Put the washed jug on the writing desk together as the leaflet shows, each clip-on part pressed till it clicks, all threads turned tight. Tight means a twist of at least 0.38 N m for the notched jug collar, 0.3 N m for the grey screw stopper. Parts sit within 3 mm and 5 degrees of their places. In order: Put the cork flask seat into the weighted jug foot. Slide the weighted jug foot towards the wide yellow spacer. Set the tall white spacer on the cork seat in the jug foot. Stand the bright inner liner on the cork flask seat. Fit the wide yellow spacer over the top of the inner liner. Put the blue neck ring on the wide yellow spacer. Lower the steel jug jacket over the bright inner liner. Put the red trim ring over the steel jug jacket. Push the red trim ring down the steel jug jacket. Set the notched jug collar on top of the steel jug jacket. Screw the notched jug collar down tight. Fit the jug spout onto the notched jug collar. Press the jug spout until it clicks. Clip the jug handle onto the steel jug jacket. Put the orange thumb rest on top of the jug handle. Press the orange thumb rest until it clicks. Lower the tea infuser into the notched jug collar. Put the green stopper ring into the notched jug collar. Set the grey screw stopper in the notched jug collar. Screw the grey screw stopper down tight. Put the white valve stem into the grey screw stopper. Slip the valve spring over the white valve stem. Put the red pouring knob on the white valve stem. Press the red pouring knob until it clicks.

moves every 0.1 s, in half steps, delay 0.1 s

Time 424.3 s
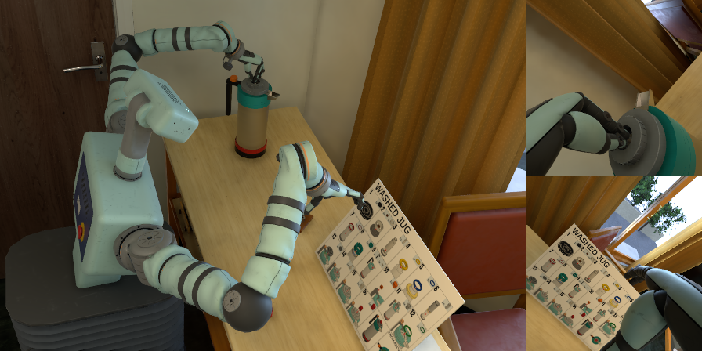C542 R557722469500600500595500532081t512468589i518610590m503610591e513719402 L516749641509599513406513469000t512463605i519460605m506452606e418726634

Lt501513501i502484502m500491500
Lt501521500i501478500m500485499
Lt501521499i501478499m500487499
Lt500521499i500483497
Lt500521500i500484498
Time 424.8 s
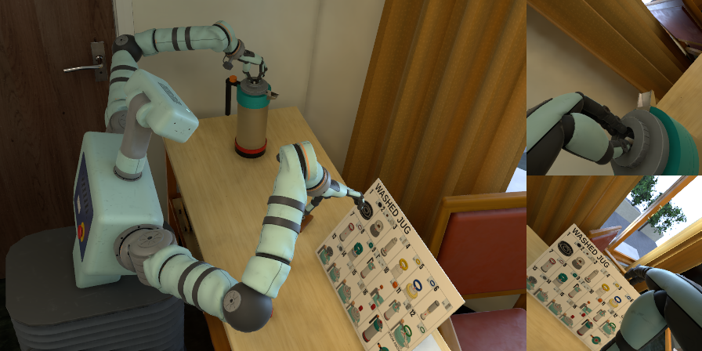C542 R557722469500600500595500532081t512468589i518610590m503610591e513719402 L516748641509599513406513469021t513474603i520443605m506438605e418726634

Lt500518500i500495499
Lt501515501i500501501
Lt501512501i500503501m500501500
Li500503501
Lt501506501
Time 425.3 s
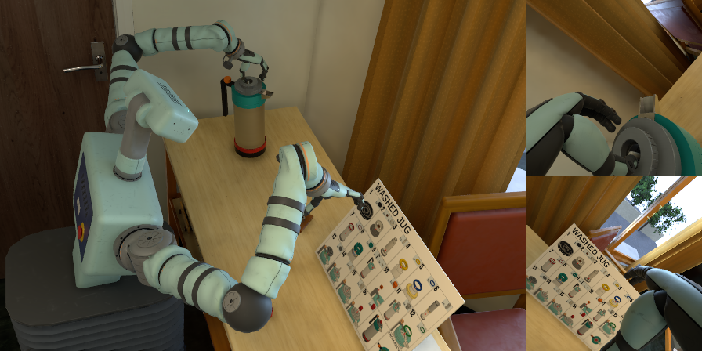C542 R557722469500600500595500532081t512468589i518610590m503610591e513719402 L516748641509599513406512469043t512491604i520435605m506436605e418726634

Lt501503501
Lt501500501
L498498498500500500500t500498500
L498498498t500498500
L498494498t500498500
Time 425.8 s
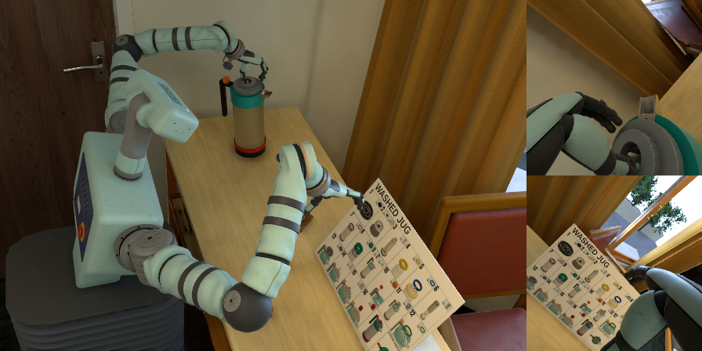C542 R557722469500600500595500532081t512468589i518610590m503610591e513719402 L516749641509599513406512469042t513491605i520436605m506437605e418726634

L498480498t500498500
L497466496
L498468488500502500500
L504478477500506500500t499499500
L511488455500514500500t499498500
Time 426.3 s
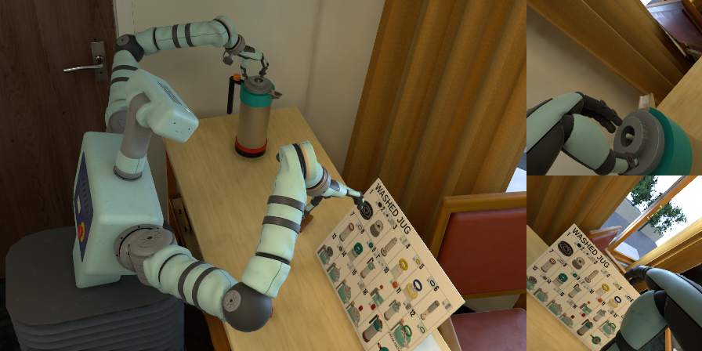C542 R557722469500600500595500532081t512468589i518610590m503610591e513719402 L516743640509599512405512471038t513487604i520436605m506437605e420726634

L517494431498524500500
L521498412498530500500t500499500e533500502
L523504400498532502500e539498500
L522508396498532502500
L522510398496532503500
